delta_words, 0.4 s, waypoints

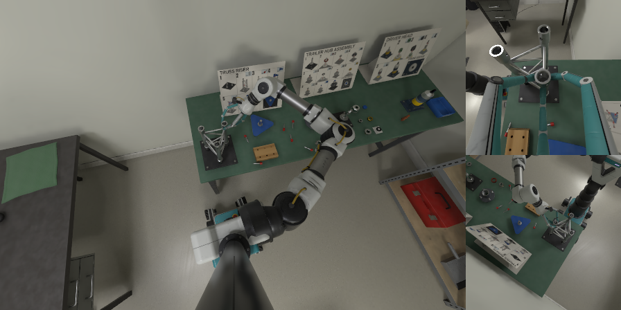R -41 813 476, -62 76 -20, 15 36 92, 27, tips 0 -21 198, 18 10 198, -16 8 198. Base. Camera 1867, 0 93 36, 100 0 0

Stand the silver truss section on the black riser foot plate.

R left 1 tipaway 0 open 2t500498500i501500500m499501500 B500500500
